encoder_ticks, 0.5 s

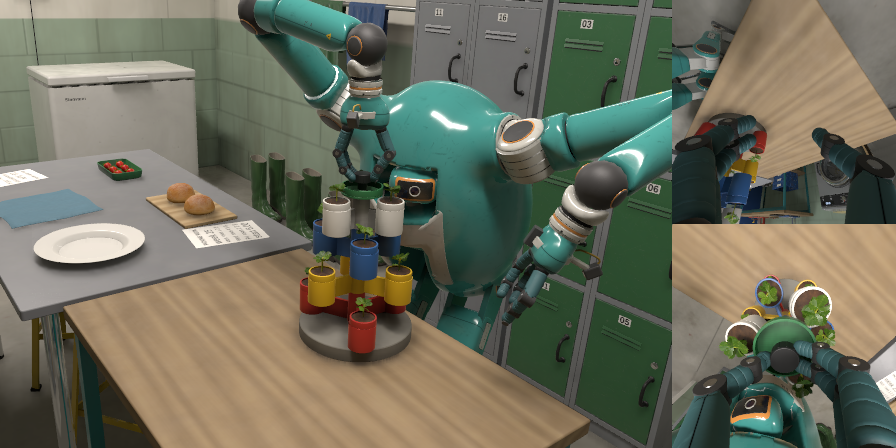R joints 154 44 -93 107 133 -78 154, 338 32 341, -4 0 -100, 39 -92 -2, 22, tips 0 -21 145, 12 18 146, -12 18 147. L joints 80 123 -70 124 -51 53 35, 379 365 201, 18 -40 -90, 91 42 0, 61, tips 0 40 146, 12 -39 147, -12 -39 147. Torso joints 410. Base. Camera 1285 720 675, -73 -58 -35, -63 78 3
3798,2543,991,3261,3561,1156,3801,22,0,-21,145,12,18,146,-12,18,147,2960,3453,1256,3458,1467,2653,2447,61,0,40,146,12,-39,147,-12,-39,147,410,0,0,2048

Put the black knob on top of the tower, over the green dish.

3770,2541,1029,3260,3537,1128,3640,32,0,-25,146,12,23,147,-12,23,147,2961,3454,1258,3458,1467,2654,2448,62,0,41,146,12,-39,147,-12,-40,147,410,0,0,2048
